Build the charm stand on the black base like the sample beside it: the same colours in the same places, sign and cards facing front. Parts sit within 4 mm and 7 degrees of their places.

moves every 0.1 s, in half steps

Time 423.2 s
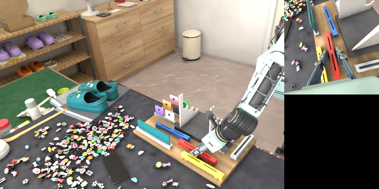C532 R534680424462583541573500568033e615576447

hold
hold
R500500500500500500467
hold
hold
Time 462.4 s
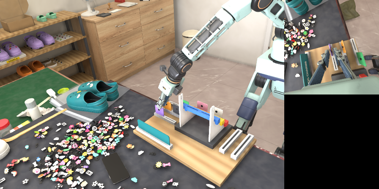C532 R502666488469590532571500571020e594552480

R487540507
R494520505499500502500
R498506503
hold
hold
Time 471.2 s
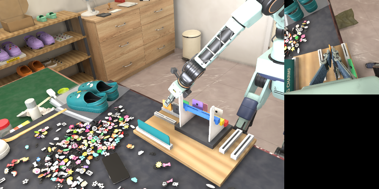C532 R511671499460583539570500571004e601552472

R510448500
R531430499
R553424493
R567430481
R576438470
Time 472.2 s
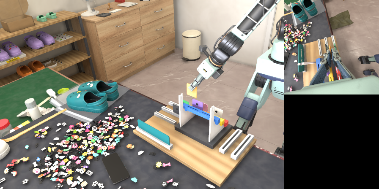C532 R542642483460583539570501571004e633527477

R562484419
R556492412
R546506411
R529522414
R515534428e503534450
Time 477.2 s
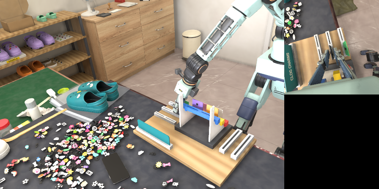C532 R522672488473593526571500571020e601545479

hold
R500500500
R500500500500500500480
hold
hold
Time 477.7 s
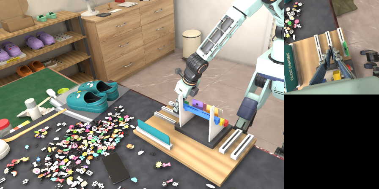C532 R522672488473593526571501571006e602544479

hold
hold
hold
hold
hold
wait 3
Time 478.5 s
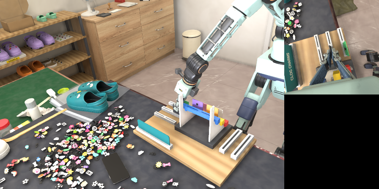C532 R522672488473593526571501571004e602544479

R500484500
R500462500
R506436499
R514418498
R520410487e550454513
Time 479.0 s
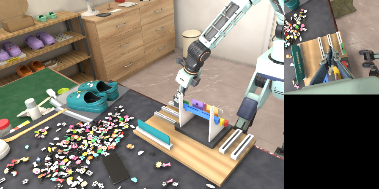C532 R524656488473593526570501571004e607537483

R520408475
R518412461
R518418451
R522432436
R526446424
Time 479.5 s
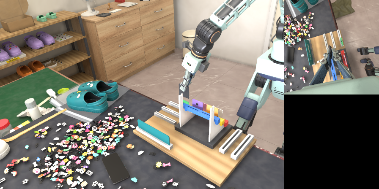C532 R530634474473593526571501571004e620528485

R531478420
R535510426
R525532451
R510538480
R502528497
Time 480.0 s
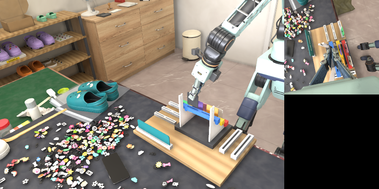C532 R536639461473593526571500571004e622530479

hold
hold
hold
hold
R500504500
R500510503
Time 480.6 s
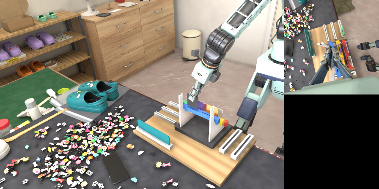C532 R536640461473593526571501571004e622531479

R500512503
R499510502
R500510500
R500512500
R500512500
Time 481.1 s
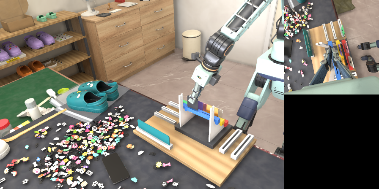C532 R536643462473593526571500571004e621532478

R500510500
R500510500
R500508500
hold
hold
R500502500500500500514
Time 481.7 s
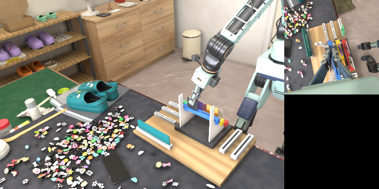C532 R536645462473593526571501571004e620532477

hold
hold
hold
hold
hold
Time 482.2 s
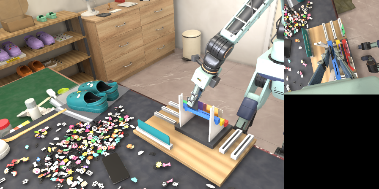C532 R536645462473593526571501571020e620532477

R501494498
R505478494
R510462493
R514446505
R512448530502500501500
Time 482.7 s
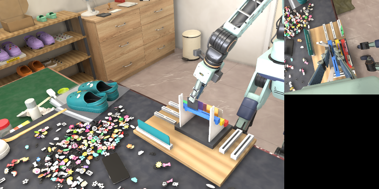C532 R538637462473593526571501571020e624529480

R504476564505500504500e522476524
R494512586506500505500e509488517
R490542588505500504500e494498508
R487562579505500504500
R489576567506500505500
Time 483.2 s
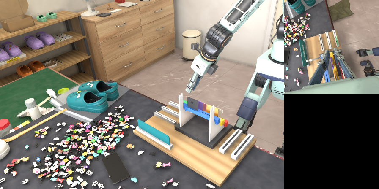C532 R537642482469591530570501571020e624526484

R491582561508500506500
R493584552505500506500
R492584547504500505500
R488576539
R487564530502500501500
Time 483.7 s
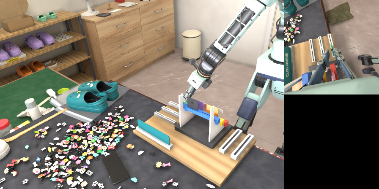C532 R534665496466588534571500571020e614537475

R487546517
R490532513
R494514505
hold
hold
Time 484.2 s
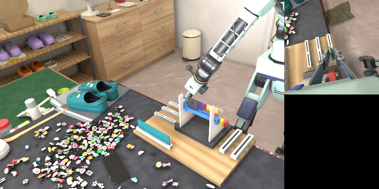C532 R531672499465587534571500571020e609542473

R500498500500500500480
hold
R500500500
hold
hold
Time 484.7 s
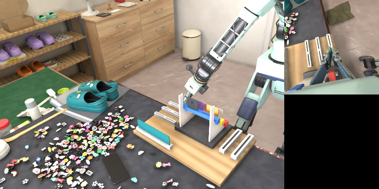C532 R531672499466587534571500571005e609542473

hold
hold
hold
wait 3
R500484500
R501462498
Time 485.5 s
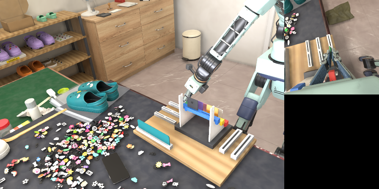C532 R531670499466587534571500571004e610541474

R513440490
R533426477
R545424461
R547426448e570458511
R543430437
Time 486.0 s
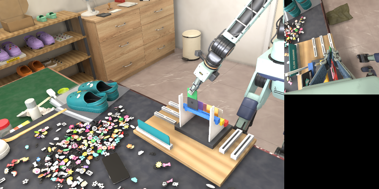C532 R541650489465588534570501571004e625528479

R541432428
R533436422
R526442414
R518454408
R512466403
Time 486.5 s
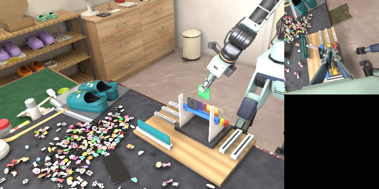C532 R549634467466587534571500571004e636524481

R503488401
R493510404
R490530434
R495538471
R498530493
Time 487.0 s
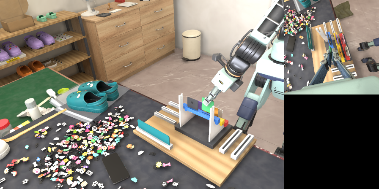C532 R549639449466587535571500571004e633532470

hold
hold
hold
R499500502
R499504502
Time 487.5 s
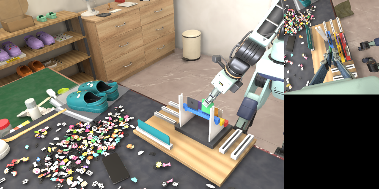C532 R548640449466588534571500571004e632532469

R500508503
R500510503
R500512500
R500512500e503508490
R500512500
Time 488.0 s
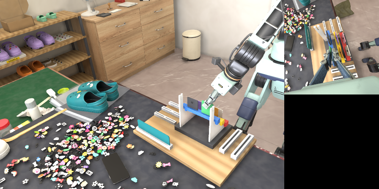C532 R549642450466588534571500571004e632533468

R500514500
R499512502
R500510500
R500508500
hold
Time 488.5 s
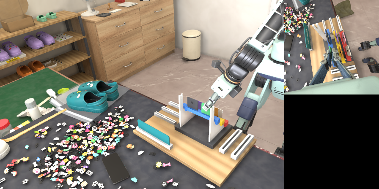C532 R548645450466588534571500571004e632535467

hold
R500500500
hold
hold
hold
R500500500500500500513
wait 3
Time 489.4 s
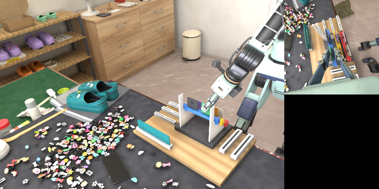C532 R548645450466588534571500571019e632535467

hold
hold
hold
R505486494
R510470487
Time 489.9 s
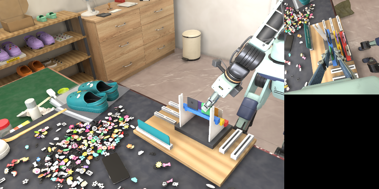C532 R549643449466588534570500571019e633534467

R501456483
R479450484502500501500
R443462492503500502500
R413480501505500504500
R398500507506502505500
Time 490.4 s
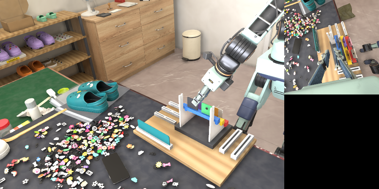C532 R536634447464586536571500571019e628536467

R399510510505500506500
R401520510505498506500
R403528511505498506500
R405540508505500509500
R408550508504500508500
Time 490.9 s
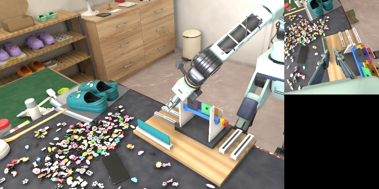C532 R510641449460582541571500570019e611552462

R418562505504498505500
R429574501504498505500
R448586495
R462594494
R473584502
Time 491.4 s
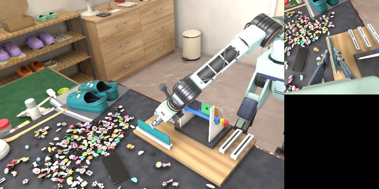C532 R494663449458580543571499570019e596577461

R479566511
R483546515
R486534515
R491518508
hold
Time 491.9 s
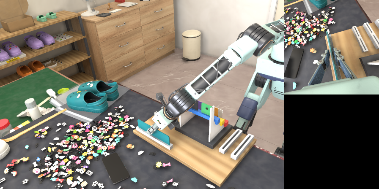C532 R490673452458580542571500571019e592585462

hold
hold
R500500500500500500481
hold
hold
hold
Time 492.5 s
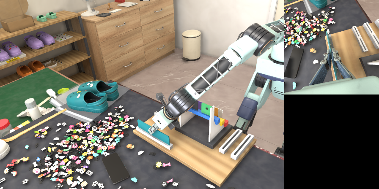C532 R490673452458580542571500571004e592585462

hold
hold
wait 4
R498496499
R498478499
R501456498e514472495
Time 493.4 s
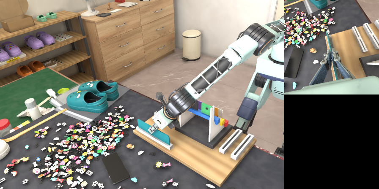C532 R490671452458580543571500571003e592584462

R517432498
R535416497
R553412500
R563412500
R567414498
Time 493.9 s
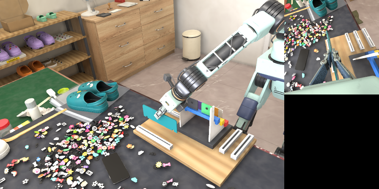C532 R501650452457580542570501571003e604563461

R568414497
R570416498
R570416498
R572420498
R576424496
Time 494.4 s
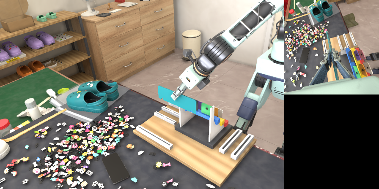C532 R520627451457580541570501571003e621542465

R582444495
R583464493
R559498495
R530524498
R508528499
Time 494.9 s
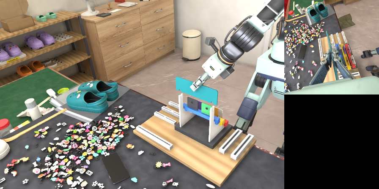C532 R537620450457580542570501571003e632533468

hold
hold
hold
hold
R500504500
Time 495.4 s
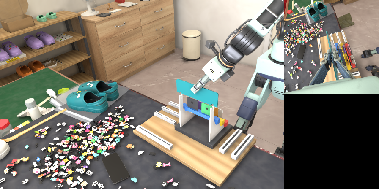C532 R537623450458580542571500571003e632533468

R500508500
R499512502e505506491
R499512502
R500510500
R500510500
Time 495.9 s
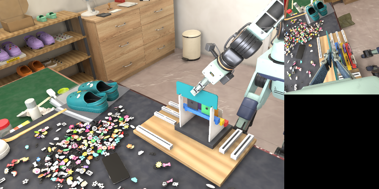C532 R537626450458580542571500571003e633535466

R502512501
R502512501
R500510500
R500512500
R500512500
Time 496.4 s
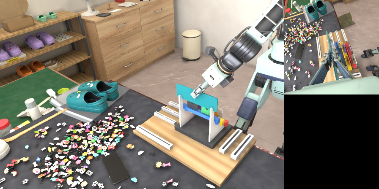C532 R537629450458580542571500571003e632536465

R500512500
R501510498
R500510500
R500510500
R500510500
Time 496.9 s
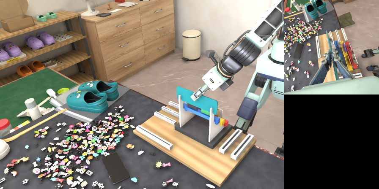C532 R537632450458580542571500571003e632537464

hold
hold
hold
R500502500500500500540
R500502500500500500540
R500502500500500500540
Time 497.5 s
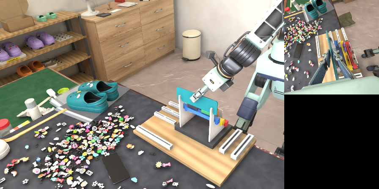C532 R537633450458580542571500571018e632537464

R500500500500500500540
R500500500500500500536
hold
hold
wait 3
R501496498
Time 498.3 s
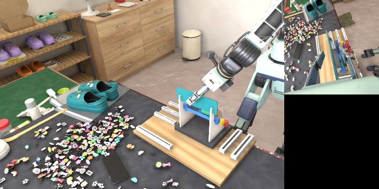C532 R537633450458580542571500571061e631537464

R509482492
R515466484
R519452479
R517442481
R519430482
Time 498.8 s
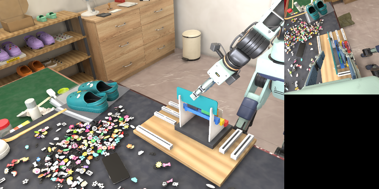C532 R541623446457580542571500571061e635534467

R516422482
R515420484
R515426484
R513442487
R509462492
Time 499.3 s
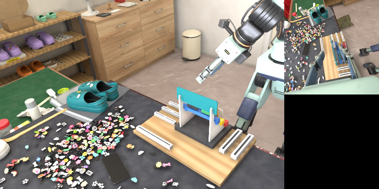C532 R545603442457580542571500571061e638529471

R504482495
hold
hold
hold
hold
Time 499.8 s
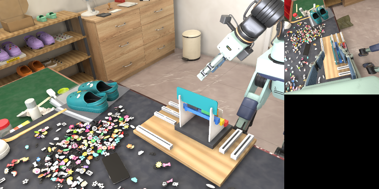C532 R546600441458580542571500571061e638529471

hold
hold
hold
hold
hold
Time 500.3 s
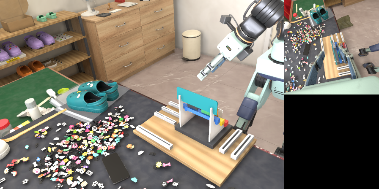C532 R546600442458580542571500571061e638529471

done
